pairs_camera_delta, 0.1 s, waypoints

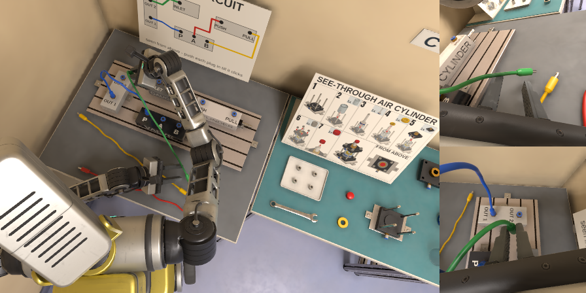R -279 -236 1111, -64 -3 76, 18 -98 11, 12. L -140 87 1152, 78 -5 62, -12 96 24, 33. Base. Camera 1182, 6 -30 -95

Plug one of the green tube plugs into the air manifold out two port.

R: position x=-52 y=-27 z=+47 rotation rx=-6.0 ry=-2.7 rz=+3.1 grip=-12 | L: position x=+0 y=+0 z=-1 rotation rx=+0.0 ry=-0.2 rz=+0.4 grip=-1 | base forward=+0 left=+0 turn_left=+0.0
